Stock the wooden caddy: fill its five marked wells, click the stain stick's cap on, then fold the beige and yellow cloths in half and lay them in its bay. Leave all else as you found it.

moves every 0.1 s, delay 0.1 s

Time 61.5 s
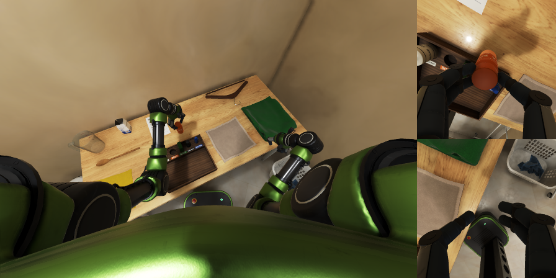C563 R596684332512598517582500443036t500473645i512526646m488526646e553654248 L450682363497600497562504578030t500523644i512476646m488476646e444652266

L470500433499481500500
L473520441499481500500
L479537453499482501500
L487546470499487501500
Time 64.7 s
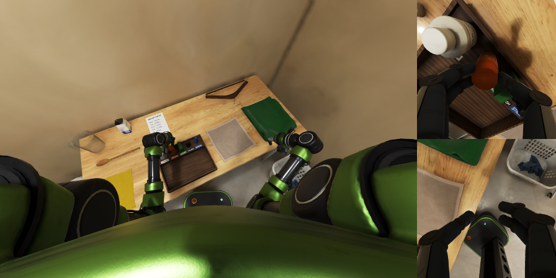C563 R596684332512598517582500443036t500473645i512526646m488526646e553654248 L439708337498600495536505593030t500523644i512476646m488476646e447653238

hold
hold
Lt500488497i500512497m500512496
hold
hold
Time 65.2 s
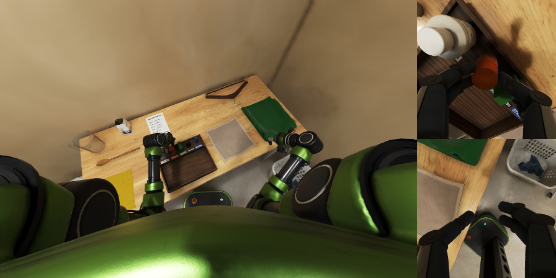C563 R596684333512598517582500443036t500473645i512526646m488526646e553654248 L439709337498600495536505593030t500524645i512477646m488477646e447653238

Lt500493499i500505499m500506499
Lt500499499i500499500m500499500
Lt500501499i500498500m500498500
Lt500502499i500497500m500497500
Lt500503500i500496500m500496500
Lt500506500i500494500m500494500
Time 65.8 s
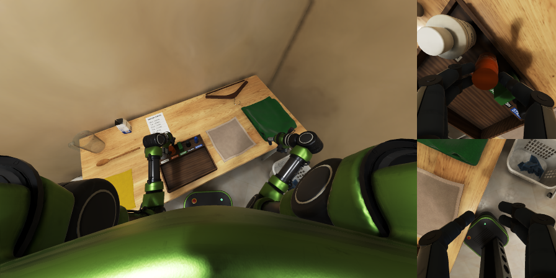C563 R596684333512598517582500443036t500473645i512526646m488526646e553654248 L439709337498600495536505593036t500526644i512474646m488473646e447653238

Lt500506501
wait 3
Lt500501500
hold
hold
L500499499
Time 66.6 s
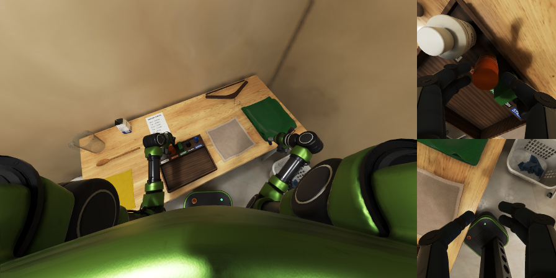C563 R596684333512598517582500443036t500473645i512526646m488526646e553654248 L439709337498600495536505593047t500533645i512469646m488468646e447653238

L499491499
L499477498500501500500
L493463494500502500500
L485453487500503500500
L474455478500504499500t500498500i500501500m500501500
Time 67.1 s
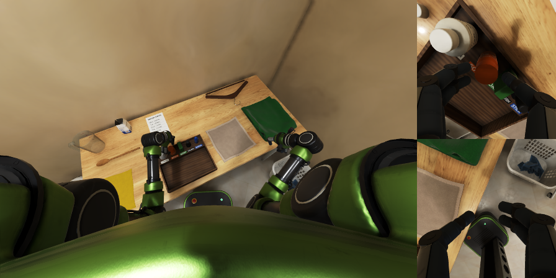C563 R596684332512598517582500443036t500473645i512526646m488526646e553654248 L437699336498600496537505593047t500533645i512469646m488468646e447653237

L463464469500504499500t500493499i500505500m500505500
L455479463499505500500t500497500i500502500m500501500
L451494459499505500500t500492498i500506499m500506499
L451509458499505500500t500503501i500499501m500499501
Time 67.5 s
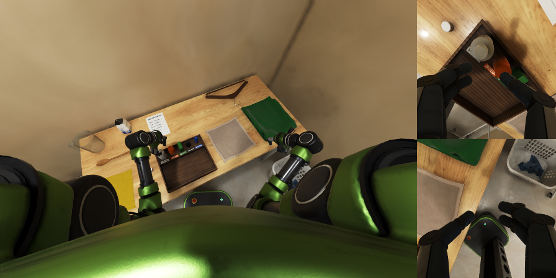C563 R596684333512598517582500443036t500473645i512526646m488526646e553654249 L424691325498600495542505591039t500528645i512472646m488471646e450653234

L452521460500505500500
L457532463500504500500t500505501i500497501
L462541467500504501500m500499500
L469550473500504501500
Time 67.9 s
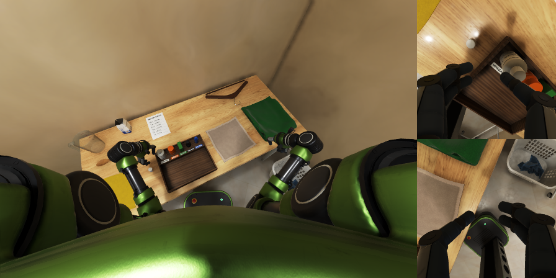C563 R596684333512598517582500443036t500473645i512526646m488526646e553654249 L411698314499600496546504589043t500531646i512471647m488470647e456652233

L478557480500505501500
L486557487
L493550493
L497536497
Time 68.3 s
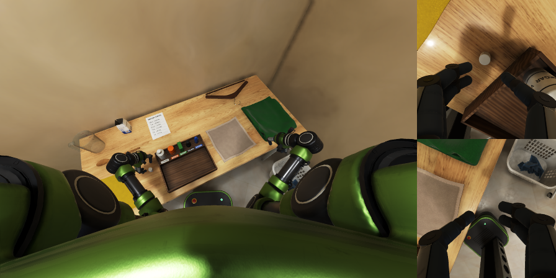C563 R596684333512598517582500443036t500473645i512526646m488526646e553654249 L404715308498600496550505586044t500531645i512470647m488470647e457652235

L500520498
L500508499
hold
hold
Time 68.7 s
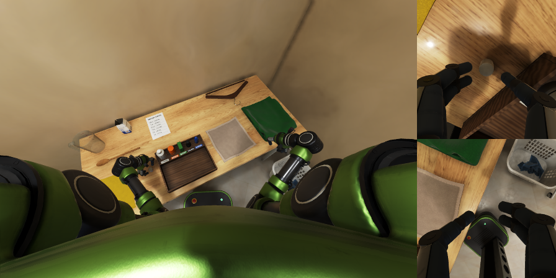C563 R596684333512598517582500443036t500473645i512526646m488526646e553654249 L404722308498600496550505586044t500531645i512470647m488470647e457652235

hold
hold
hold
L500500500
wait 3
L500507499500501500500
L500514499
L500519499
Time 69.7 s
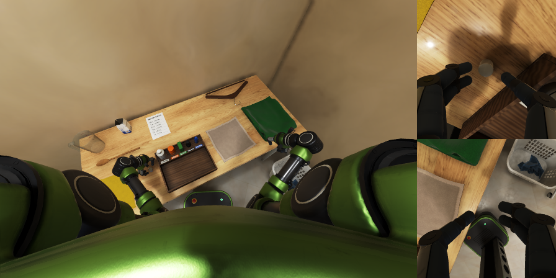C563 R596684333512598517582500443036t500473645i512526646m488526646e553654249 L404724308498600496551505586044t500531645i512470647m488470647e456653235

L499518499
L500513499
hold
hold
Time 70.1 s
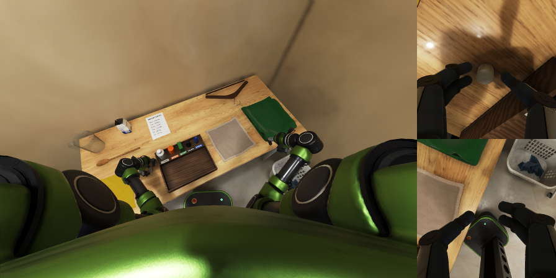C563 R596684333512598517582500443036t500473645i512526646m488526646e553654249 L404729308498600496551505586044t500531645i512470647m488470647e455653236

Lt500496500i500505500m500504500
Lt500488500i500513500m500512500
Lm500512500
Lt500488500i500512500m500512500
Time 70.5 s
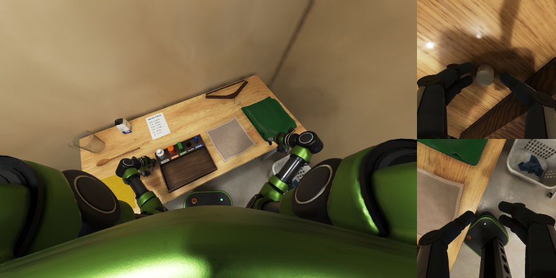C563 R596684333512598517582500443036t500473645i512526646m488526646e553654249 L404729308498600496551505586031t500525645i512477647m488476647e455653236

Lt500497499i500503499m500503499
Lt500493498i500507498m500506498
Lt500488495i500510496m500509496
Lt500486494i500512495m500511496
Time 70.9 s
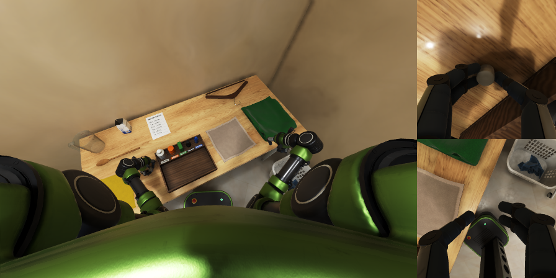C563 R596684333512598517582500443036t500473645i512526646m488526646e553654249 L404729308498600496551505586017t500518645i512484646m488483646e455653236

Li500511496
Lt500487495i500511496
Lt500488496
hold
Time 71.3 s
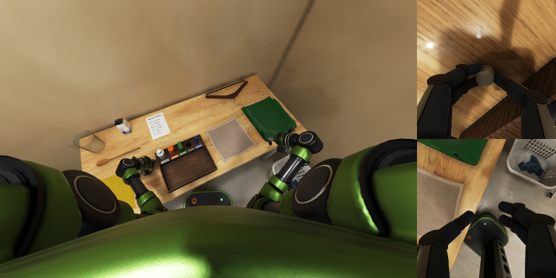C563 R596684333512598517582500443036t500473645i512526646m488526646e553654249 L404729308498600496551505586016t500517644i512484646m488483646e455653236

hold
L499483499
L500465499
L501446500500501500500
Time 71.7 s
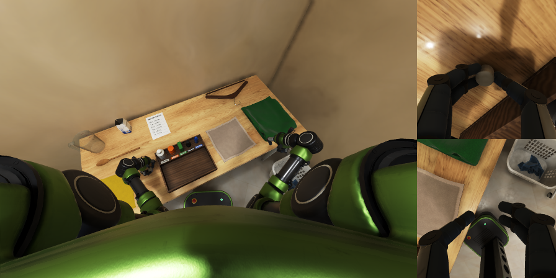C563 R596684333512598517582500443036t500473645i512526646m488526646e553654249 L404727308498600496551505586016t500517644i512484646m488484646e456653235

L504436502500502500500
L513433507
L523436513500503500500
L536445521500503500500
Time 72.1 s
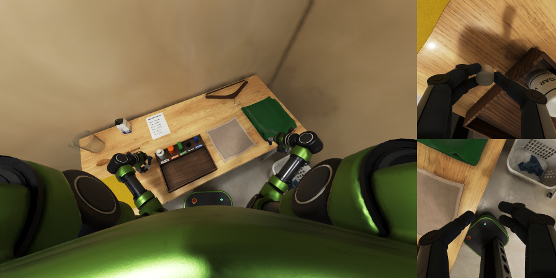C563 R596684333512598517582500443036t500473645i512526646m488526646e553654249 L406707309497600496552505585016t500517644i512484646m488484646e457652233

L545455528500504499500
L553466533500504499500
L557475535500504499500
L560484537500503499500
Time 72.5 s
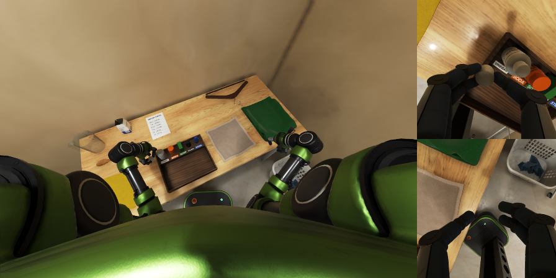C563 R596684333512598517582500443036t500473645i512526646m488526646e553654249 L422692320497600495556506582016t500517644i512484646m488484646e452653233

L561490538500503499500
L562496539500503499500
L563499539501504499500
L563504539
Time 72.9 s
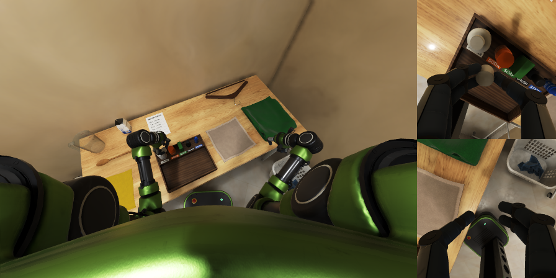C563 R596684333512598517582500443036t500473645i512526646m488526646e553654249 L439690331497600495559506581016t500517644i512484646m488484646e446654239

L562507538501504499500
L562510538
L561513538501504500500
L560517537
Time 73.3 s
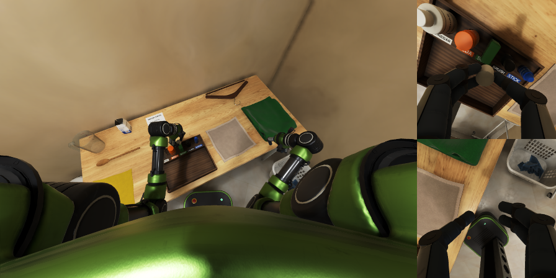C563 R596684333512598517582500443036t500473645i512526646m488526646e553654248 L459692344497600495562506578016t500517644i512484646m488484646e446654250

L555520535501503499500
L543522526501503499500
L528523517
L514517508
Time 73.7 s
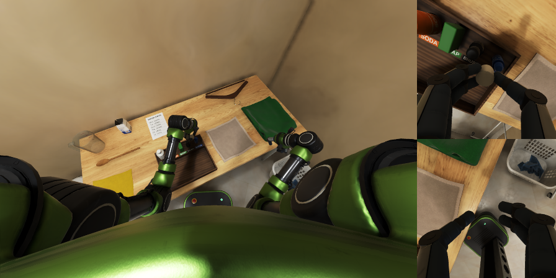C563 R596684332512598517582500443036t500473645i512526646m488526646e552654248 L476699355496600496565506576016t500517644i512484646m488484646e449652261

hold
hold
hold
hold
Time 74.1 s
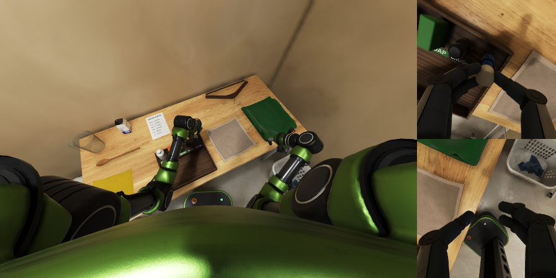C563 R596684332512598517582500443036t500473645i512526646m488526646e552654248 L479702357497600496565505576016t500517644i512484646m488484646e449652262

L499500500t500485494i500514495m500513496
L499501501t500476488i500522491m500520492
L499502501t500473486i500524489m500522491
L499504501
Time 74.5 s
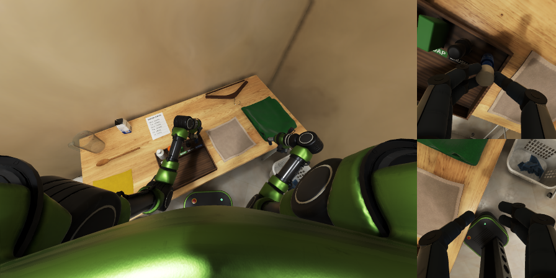C563 R596684332512598517582500443036t500473645i512526646m488526646e552654248 L478702357497600496565505576015t500516644i512485646m488484646e449652262

L499505500
L499506500
L500506499
L500506499
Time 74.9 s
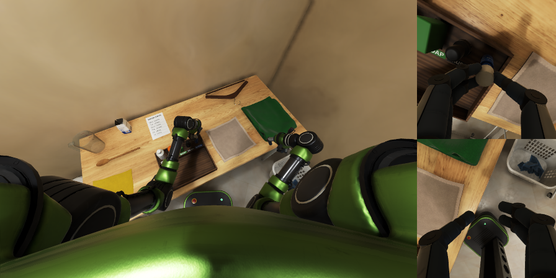C563 R596684332512598517582500443036t500473645i512526646m488526646e552654248 L478704357497600496565505576014t500516644i512485646m488484646e449652262

L500506499
L499506499
L499506499
L499506499
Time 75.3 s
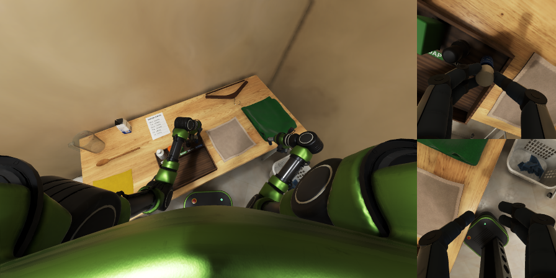C563 R596684332512598517582500443036t500473645i512526646m488526646e552654248 L478707357497600496565505576014t500516644i512485646m488484646e449652262

L500506499
L500506499
L500505499
L499504499
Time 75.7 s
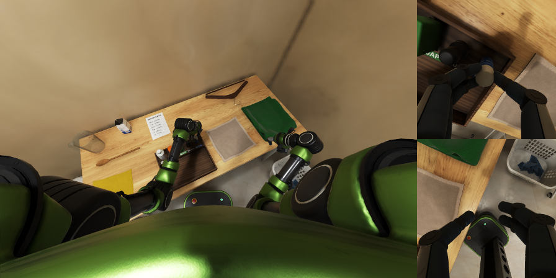C563 R596684332512598517582500443036t500473645i512526646m488526646e552654248 L478708358497600496565505576014t500516644i512485646m488484646e449652262

L499505499
L499506499
L499507499
L499508498
L499509498
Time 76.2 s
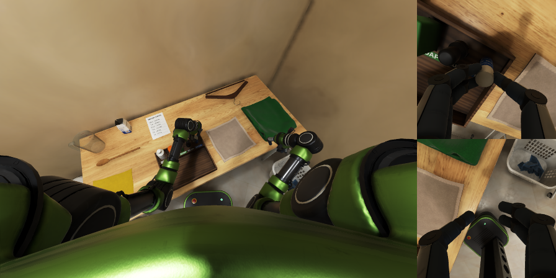C563 R596684333512598517582500443036t500473645i512526646m488526646e552654249 L478709358497600497565504576014t500516643i512485646m488484646e449652263

L499510498
L499511498
L499512498
L499513498
L499514498
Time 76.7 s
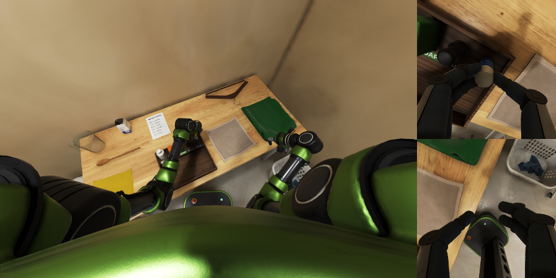C563 R596684333512598517582500443036t500473645i512526646m488526646e552654249 L478709359497600497565504576014t500515643i512484646m488484645e449652263

L499514498
L498515498
L498516498
L498517498
L498518498
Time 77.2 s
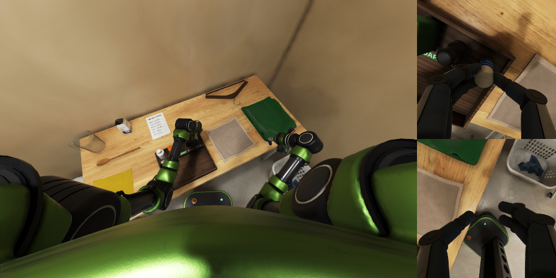C563 R596684333512598517582500443036t500473645i512526646m488526646e552654250 L478709359497600497565504576014t500514642i512484645m488484645e449652264

hold
L499501501500500500500
hold
hold
hold
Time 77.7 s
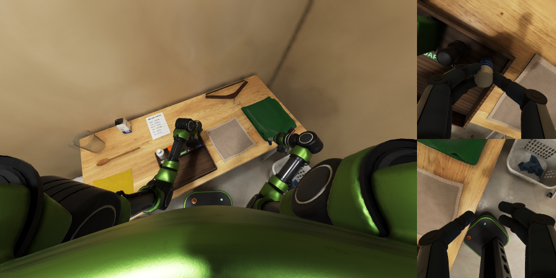C563 R596684333512598517582500443036t500473645i512526646m488526646e552654249 L479709358497600497565505576014t500514643i512483646m488483646e449652263

hold
hold
L499496500
L499491500
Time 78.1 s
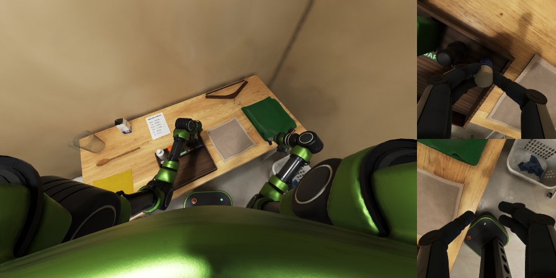C563 R596684333512598517582500443036t500473645i512526646m488526646e552654249 L479709359497600497565505576014t500515643i512484646m488484646e449652263

L500490500
L500492500
hold
hold
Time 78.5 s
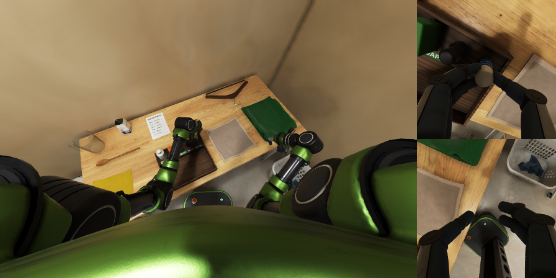C563 R596684332512598517582500443036t500473645i512526646m488526646e553654248 L479707358497600497565505576014t500515643i512484646m488484646e449652262

hold
hold
R486505496499497500500t500493500i500507500m500507500 L500504500t500486494i500512496m500511496
R470509491498494501500 L500508499t500500499i500501500m500501500
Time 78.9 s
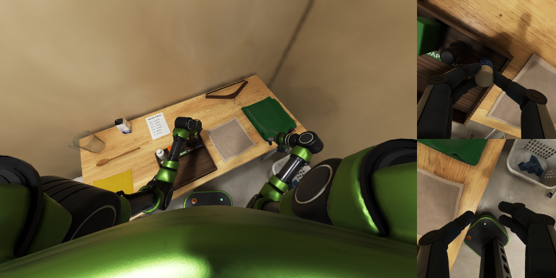C563 R596684332512598517582500443036t500473645i512526646m488526646e552654248 L479706358497600497565504576014t500515643i512484646m488484646e449652263

R453514486497490501500i500506500 L500508499t500501500i500499500m500499500
R443517483497487501500 Lt500502500i500497500m500497500
R437519481496486501500 L499501499t500503500i500496500m500496500
R435520480496485502500 L499498499t500499500i500500499m500499500
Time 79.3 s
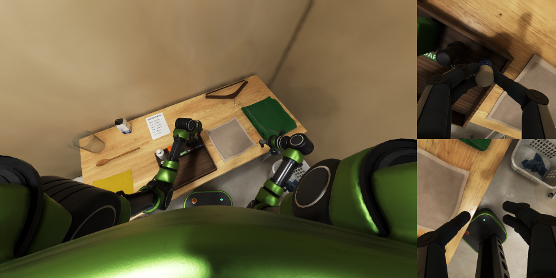C563 R582688328509598515588499453049t500466645i512533646m488533646e548652238 L479708358497600497565504576019t500518644i512481646m488482646e449652262

R434520481496485502500 L500489499500503500500t500509501i500491500m500490501
R434521481496485502500 L502478500500507500500t500513501i500487500m500487500
R434521481496485501500 L509471502500513500500t500514501
R434521480495485501500 L517471503500518500500t500509501m500493500
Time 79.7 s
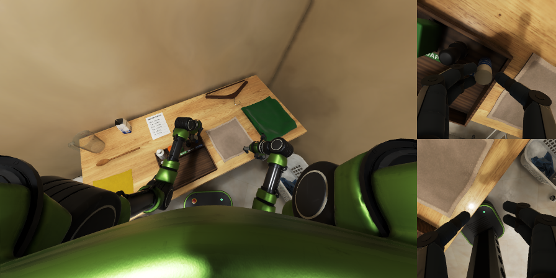C563 R558696321506599511595498470050t500466645i512533646m488533646e549650227 L479703359497600497570504572042t500529645i512470646m488470646e450652263

R434520480495485501500 L526478505500521500500
R434520481495486501500 L532488507500523500500
R434521481496486501500 L536498509500523499500t500501500
R434521481496486501500 L537507509500523499500
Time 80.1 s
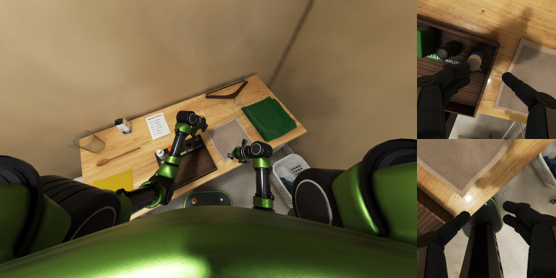C563 R536703315505600506599496486050t500466645i512533646m488533646e558649223 L489698361496600498585504552049t500533645i512467646m488468646e452650270

R434521481496485501500 L535515508500523499500
R436519482496486501500 L532520507500523500500
R445517484496488500500 L528525506500523500500
R456513488497491500500 L523529505500523499500
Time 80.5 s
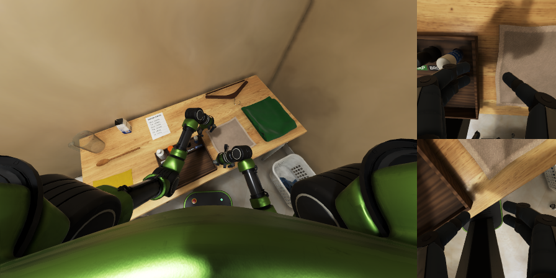C563 R518709310505600503600495500050t500466645i512533646m488533646e566650229 L498703364496600499595504532049t500534645i512467646m488468646e456647278

R472508492498494501500 L515529503500520499500
L509525501500516499500
L504516500500511499500
hold
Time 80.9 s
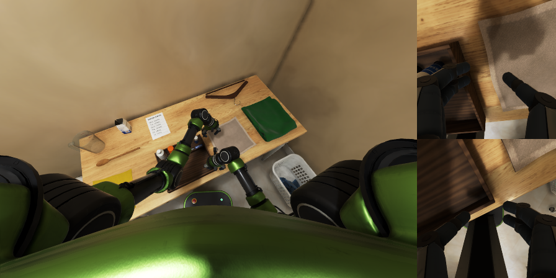C563 R510711307504600501600496507050t500466645i512533646m488533646e566651232 L503712365496600500599504511049t500534645i512467646m488468646e459645283

hold
hold
hold
hold
hold
